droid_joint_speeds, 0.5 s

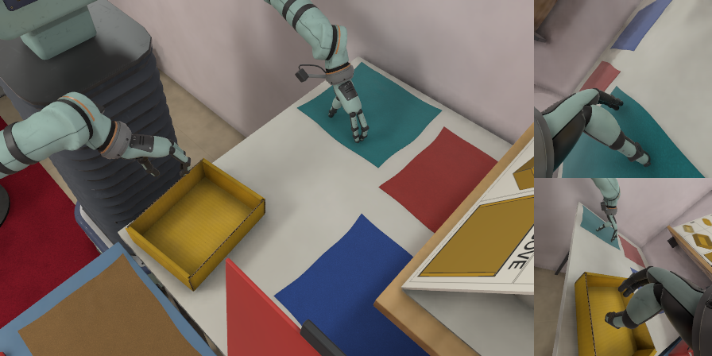R joints 32 33 -39 115 -162 77 169, 435 -38 129, 8 10 -99, 64 75 13, 40, tips 13 13 104, 18 65 105, 3 66 105. L joints 26 46 -24 76 62 -54 19, 552 375 19, 2 0 -100, -99 16 -1, 81, tips 12 10 103, 18 -88 105, 4 -89 106. Torso joints 313. Base. Camera 917 -245 780, -42 41 -81, 71 71 -1

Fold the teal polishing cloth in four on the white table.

[0.00, 0.00, 0.00, 0.00, 0.00, 0.00, 0.00, 0.50, 0.000, 0.000, 0.000, 0.000, 0.000, 0.000, 0.000, 0.000, 0.000, 0.00, -0.02, -0.01, -0.04, -0.02, 0.05, -0.04, 0.00, 0.000, 0.000, 0.000, 0.000, 0.000, 0.000, 0.000, 0.000, 0.000, 0.000, 0.000, 0.000, 0.000]
